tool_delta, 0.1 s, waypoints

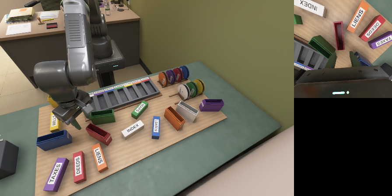R -228 457 272, 0 100 0, -46 0 -89, 42. Base. Camera 575, 3 75 66, 100 -4 0

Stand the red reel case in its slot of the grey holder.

R531495490500500501507 B500500500
